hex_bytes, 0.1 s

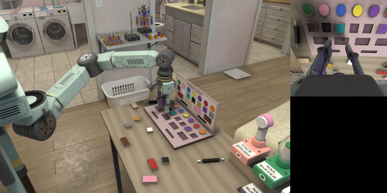R 77 579 854, 0 100 0, 41 0 -91, 40. Base. Camera 1492, -2 52 85, 100 3 0

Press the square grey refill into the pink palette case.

6F27E48017FC7F77E9AA6800800800
